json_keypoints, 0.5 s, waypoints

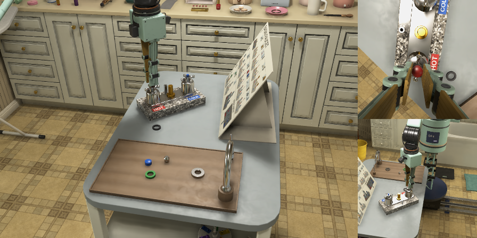R 985 -78 142, 0 0 -100, -75 -66 0, 19. Base. Camera -140 -466 765, 80 21 -56, 23 -97 -3
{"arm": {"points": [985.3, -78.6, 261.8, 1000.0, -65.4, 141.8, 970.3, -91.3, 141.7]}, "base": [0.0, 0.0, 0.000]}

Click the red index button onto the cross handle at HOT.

{"arm": {"points": [985.0, -78.5, 248.3, 992.8, -71.7, 128.3, 977.5, -85.0, 128.3]}}
